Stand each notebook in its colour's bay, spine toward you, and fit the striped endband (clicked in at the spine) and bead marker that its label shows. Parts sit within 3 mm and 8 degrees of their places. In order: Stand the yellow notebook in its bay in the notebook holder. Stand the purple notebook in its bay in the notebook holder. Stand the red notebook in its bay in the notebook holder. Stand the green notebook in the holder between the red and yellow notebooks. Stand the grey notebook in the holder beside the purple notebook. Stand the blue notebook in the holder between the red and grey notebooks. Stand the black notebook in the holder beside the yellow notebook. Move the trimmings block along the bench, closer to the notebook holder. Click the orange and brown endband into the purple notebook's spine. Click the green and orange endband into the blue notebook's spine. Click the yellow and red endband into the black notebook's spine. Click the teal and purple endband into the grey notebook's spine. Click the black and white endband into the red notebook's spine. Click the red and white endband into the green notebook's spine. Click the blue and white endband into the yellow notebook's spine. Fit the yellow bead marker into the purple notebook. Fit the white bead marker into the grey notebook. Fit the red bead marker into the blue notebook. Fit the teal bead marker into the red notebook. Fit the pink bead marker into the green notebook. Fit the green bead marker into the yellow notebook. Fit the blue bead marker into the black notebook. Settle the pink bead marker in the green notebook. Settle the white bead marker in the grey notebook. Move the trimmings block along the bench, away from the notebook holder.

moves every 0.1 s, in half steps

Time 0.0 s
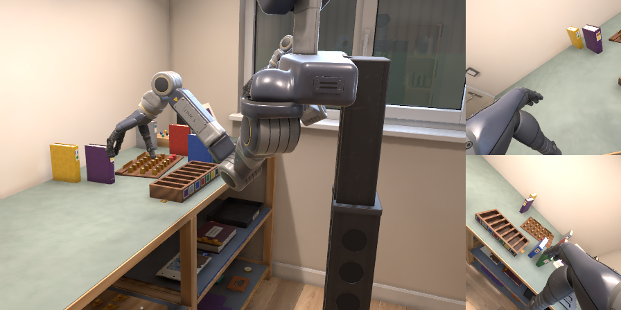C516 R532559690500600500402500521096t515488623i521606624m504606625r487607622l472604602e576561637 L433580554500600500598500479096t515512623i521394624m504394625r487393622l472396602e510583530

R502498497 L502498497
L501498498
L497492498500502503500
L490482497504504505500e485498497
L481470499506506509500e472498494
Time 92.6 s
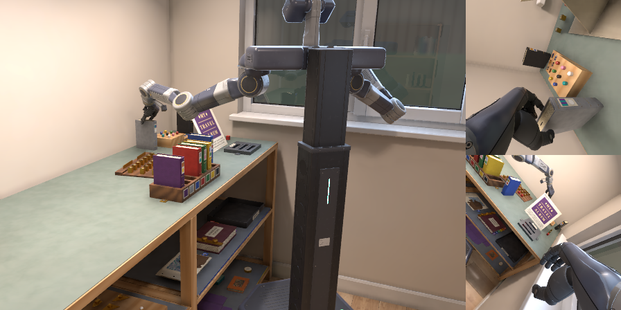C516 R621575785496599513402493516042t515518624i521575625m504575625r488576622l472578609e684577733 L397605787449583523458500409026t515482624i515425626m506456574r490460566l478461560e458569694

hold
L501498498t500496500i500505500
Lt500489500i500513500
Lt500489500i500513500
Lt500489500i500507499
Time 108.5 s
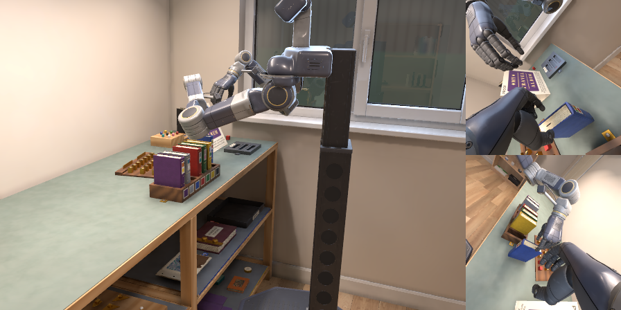C516 R494575744486599503436493423042t515518624i521575625m504575625r488576622l472578609e570577773 L470596713484599506464499407026t515482624i515424626m506457574r490459566l478461560e473569614

hold
hold
L502500498
hold
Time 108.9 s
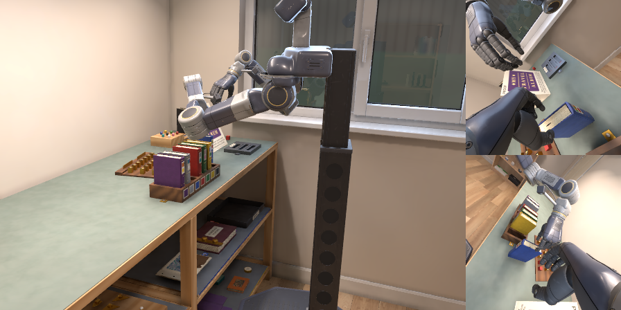C516 R494575744486599503436493423042t515518624i521575625m504575625r488576622l472578609e570577773 L470596713484598506464500407026t515482624i515424626m506457574r490459566l478461560e473570614

hold
L501500496
hold
hold
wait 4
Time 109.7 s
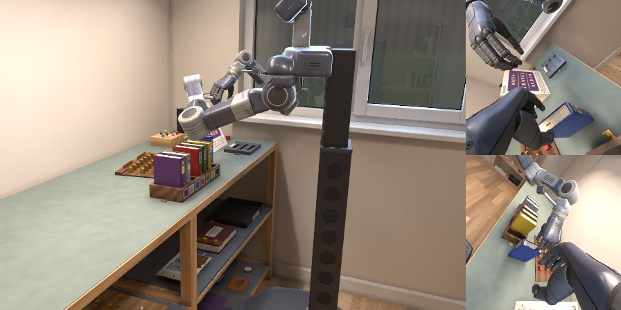C516 R494575744486599503436493423042t515518624i521575625m504575625r488576622l472578609e570577773 L470597713484598506464500407026t515482624i515424626m506457574r490459566l478461560e473570614

L502514498
L503530497502498500500
L502536498
L502530498
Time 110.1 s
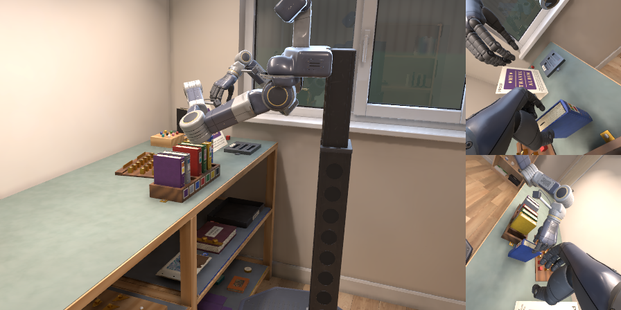C516 R494575744486599503436493423042t515518624i521575625m504575625r488576622l472578609e570577773 L470603713484598507465501407026t515482624i515424626m506457574r490459566l478461560e475573613

L502516498
hold
L502500498
Lt500497500i500506499
